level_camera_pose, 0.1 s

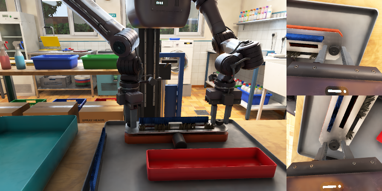R -46 298 611, 0 100 0, 49 0 -87, 38. L 283 299 626, 0 100 0, 100 0 4, 38. Base. Camera 366, 0 31 95, 100 0 0
R488575403500600500549500413038 L571575406500600500600500504038 B500500500

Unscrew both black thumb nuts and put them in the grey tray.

R489574403500600500531500405038 L571575406500600500599500484038
